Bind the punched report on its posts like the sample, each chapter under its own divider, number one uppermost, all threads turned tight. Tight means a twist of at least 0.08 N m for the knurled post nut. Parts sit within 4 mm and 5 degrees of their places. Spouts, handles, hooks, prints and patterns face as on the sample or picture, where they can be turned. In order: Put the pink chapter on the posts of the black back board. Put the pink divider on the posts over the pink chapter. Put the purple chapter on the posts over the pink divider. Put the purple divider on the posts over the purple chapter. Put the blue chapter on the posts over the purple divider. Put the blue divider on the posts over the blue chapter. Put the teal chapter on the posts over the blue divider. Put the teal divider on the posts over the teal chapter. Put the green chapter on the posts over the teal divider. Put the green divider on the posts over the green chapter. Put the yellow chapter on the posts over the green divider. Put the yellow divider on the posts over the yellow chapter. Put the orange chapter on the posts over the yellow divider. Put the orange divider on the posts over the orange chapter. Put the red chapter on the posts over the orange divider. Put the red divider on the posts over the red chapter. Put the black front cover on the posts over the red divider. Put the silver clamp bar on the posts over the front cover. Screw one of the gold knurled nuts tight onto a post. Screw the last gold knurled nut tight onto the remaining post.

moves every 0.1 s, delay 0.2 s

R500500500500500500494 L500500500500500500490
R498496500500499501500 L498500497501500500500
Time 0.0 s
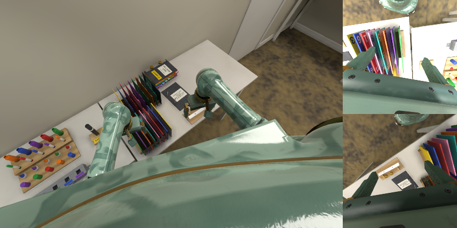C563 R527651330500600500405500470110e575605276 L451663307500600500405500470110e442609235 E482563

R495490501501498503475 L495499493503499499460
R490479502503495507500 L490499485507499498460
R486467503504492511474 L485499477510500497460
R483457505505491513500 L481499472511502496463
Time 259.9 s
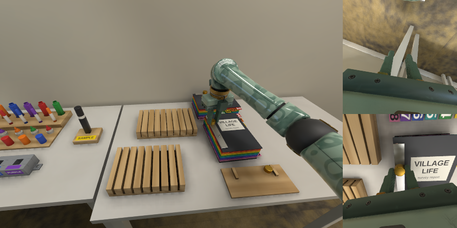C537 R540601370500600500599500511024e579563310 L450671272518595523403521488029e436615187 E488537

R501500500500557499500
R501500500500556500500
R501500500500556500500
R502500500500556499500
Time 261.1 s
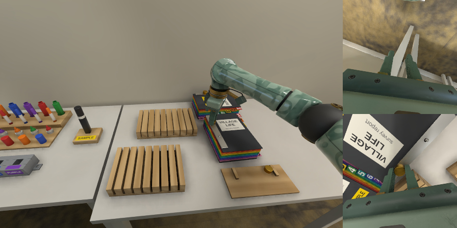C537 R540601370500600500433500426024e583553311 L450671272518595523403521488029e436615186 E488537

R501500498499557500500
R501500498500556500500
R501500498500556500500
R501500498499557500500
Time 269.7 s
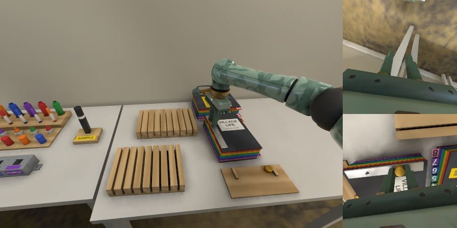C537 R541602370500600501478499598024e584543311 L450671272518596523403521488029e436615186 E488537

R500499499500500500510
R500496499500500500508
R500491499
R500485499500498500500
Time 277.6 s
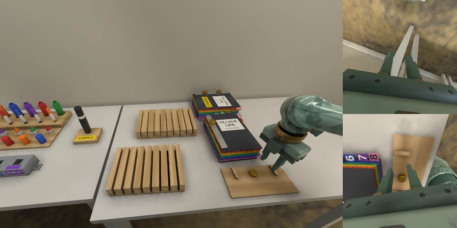C537 R577608323500600500543500410033e627547271 L450671272518595523403521488029e436615187 E488537

R491494497500481500500
R491495497500481500500
R491495498500481500500
R491496498500481500500
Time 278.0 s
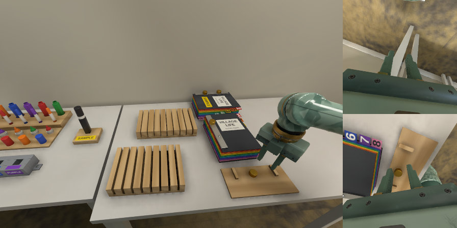C537 R574605322500600500566500425033e626548272 L450671272518595523403521488029e436615187 E488537

R491496497499481500500
R490497497499481500500
R490499497500481500500
R491501497500481500500
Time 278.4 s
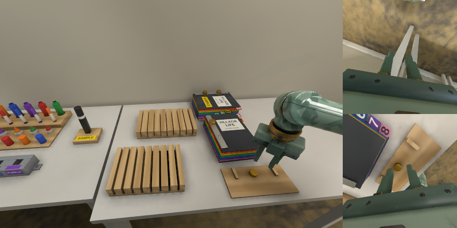C537 R570604321500600500584500446033e625549274 L450671272518595523403521488029e436615187 E488537

R493503498500482500500
R495505499500484500500
R497505499500488500500
R498504499500492500500
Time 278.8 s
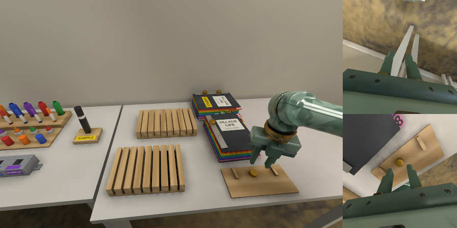C537 R567605321500600500596500471033e624551276 L450671272518595523403521488029e436615187 E488537

R499502499500495500500
hold
hold
R501505499
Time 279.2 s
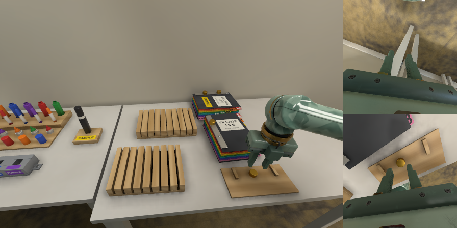C537 R566606320501600500598499481033e624551276 L450671272518595523403521488029e436615187 E488537

R502511498
R502516498
R501517499
R500517499
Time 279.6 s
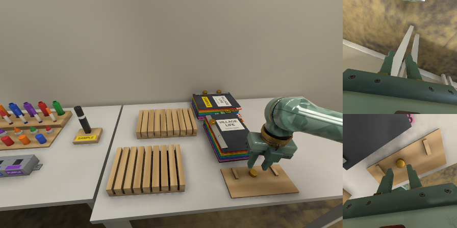C537 R567609320500600500598500481033e624552276 L450671272518595523403521488029e436615187 E488537

R500515500
R500511500
R500508500
R500504499
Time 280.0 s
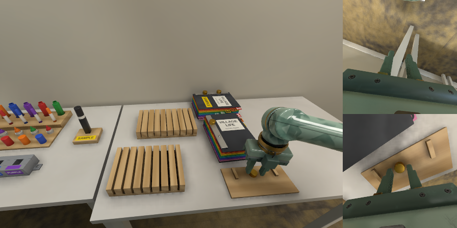C537 R567616320501600500598499481033e623554276 L450671272518595523403521488029e436615187 E488537

hold
hold
R500499500500500500488
hold
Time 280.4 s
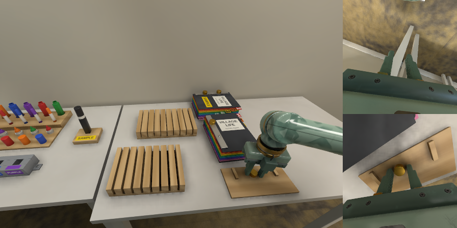C537 R567618320500600500598499481033e623555275 L450671272518595523403521488029e436615187 E488537

hold
hold
R500500499500500500495
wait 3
R500496500
R500492500
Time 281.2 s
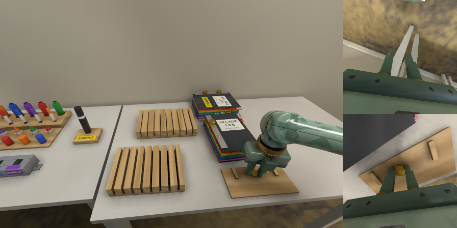C537 R567618320501600500598499481024e623555275 L450671272518595523403521488029e436615187 E488537

R500485500501499500500
R499480500500497500500
R499477501500492500500
R498477502500488500500
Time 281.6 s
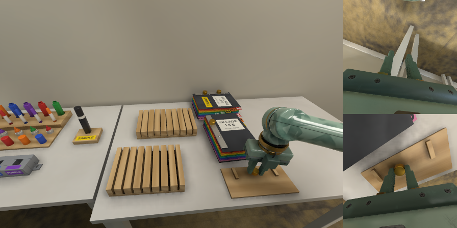C537 R567612320500600500599500483024e624553275 L450671272518595523403521488029e436615187 E488537

R497481503500484500500
R496484505500482500500
R496486507500481500500e497495507
R495487508500481500500e496497508
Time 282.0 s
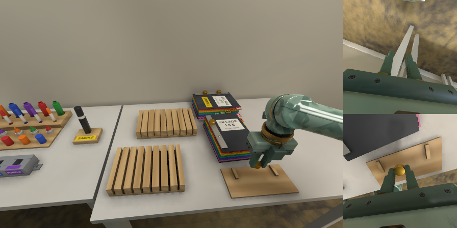C537 R566604321500600500600500504024e623552277 L450671272518595523403521488029e436615187 E488537

R494488508500481500500
R493490509500481500500
R493491510500482500500
R493492511500482500500
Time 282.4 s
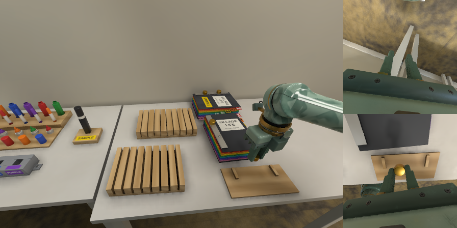C537 R563599325500600501595500532024e621551281 L450671272518595523403521488029e436615187 E488537

R492493511500481500500
R491493512500481500500
R492494512500481500500
R492496512500481500500
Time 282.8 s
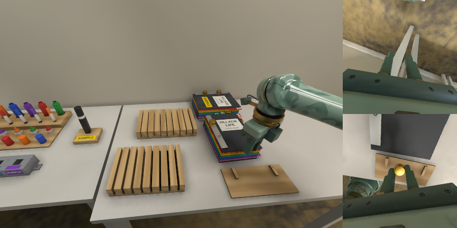C537 R560596330500600500583500556024e617552286 L450671272518595523403521488029e436615187 E488537

R492497512500481500500
R491497513501481500500
R491497513501481500500
R491498512500481500500
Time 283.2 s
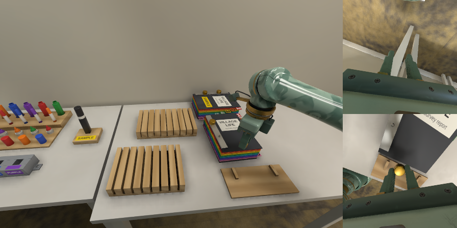C537 R557595335500600500564500576024e613554291 L450671272518596523403521488029e436615187 E488537

R491499512500481500500
R491500512500482500500
R491500512500482500500
R491501512500481500500
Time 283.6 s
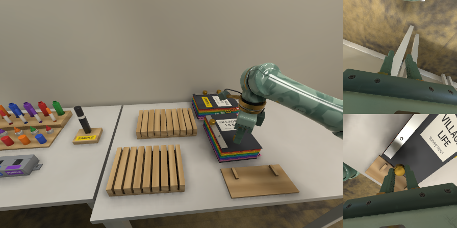C537 R553595340500600500541500591024e608556295 L450671272518595523403521488029e436615187 E488537

R492502513500481500500
R492503513501482500500
R492504511501484500500
R493506509500487500500
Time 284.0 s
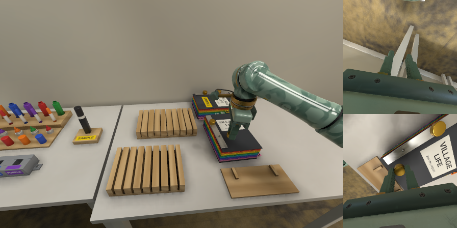C537 R550596346500600500515500599024e602559299 L450671272518596523403521488029e436615186 E488537

R495505507500492500500
R497504505500496500500
hold
hold
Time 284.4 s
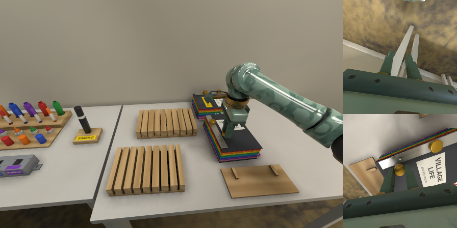C537 R547598349500600500502500600024e598562301 L450671272518596523403521488029e436615186 E488537

hold
R497500500
R494500501
R492499502
R493499502
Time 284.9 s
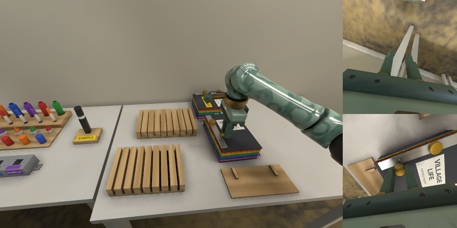C537 R546598349500600500502500600024e597562301 L450671272518595523403521488029e436615187 E488537

R494501501
R495502500
R497503500
R499504500
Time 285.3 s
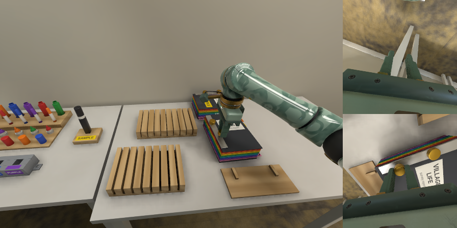C537 R544599350500600500502500600024e595563303 L450671272518595523403521488029e436615187 E488537

R500504499
R501503499
R501502500
R500501500500502500500
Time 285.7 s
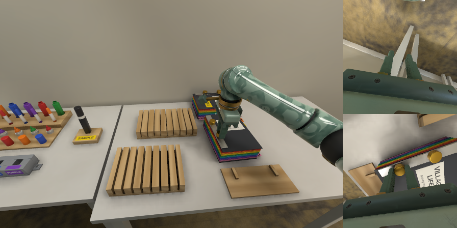C537 R543600350500600500502500600024e595564302 L450671272518595523403521488029e436615186 E488537

R500501500500515500500
R500500500500531500500
R500500500500545500500
R501500500500552500500
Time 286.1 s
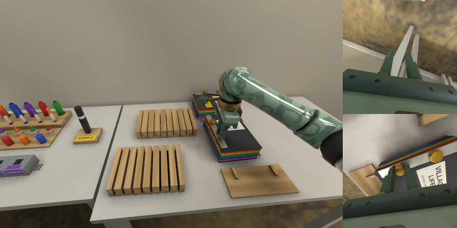C537 R543601350500600500516500599024e595563303 L450671272518595523403521488029e436615187 E488537

R501500500500556500500
R501500501500557500500
R501500501500557499500
R501500501500556499500
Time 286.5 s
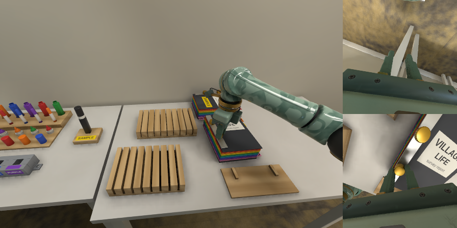C537 R543601350499600500579501562024e597558303 L450671272518595523403521488029e436615187 E488537

R501500501501556499500
R502500501501557499500
R502500501500557499500
R503500501500557499500
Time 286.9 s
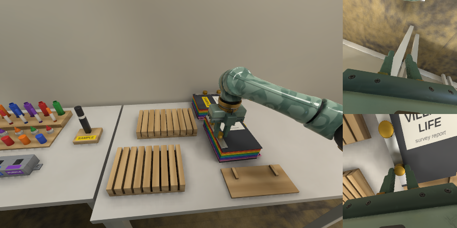C537 R543601350500600500599500487024e598553303 L450671272518595523403521488029e436615187 E488537

R503500501500556499500
R503500501500556499500
R503500501500557499500
R503500500500557499500
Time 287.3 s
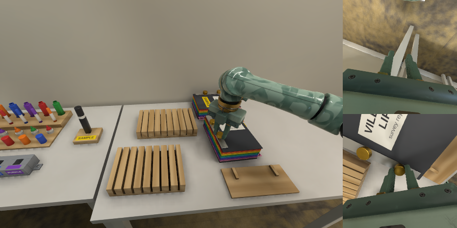C537 R543601350500600500559500419024e599549303 L450671272518595523403521488029e437615187 E488537

R503500500500557499500
R503500500500556499500
R503500499500556499500
R503501499500557500500
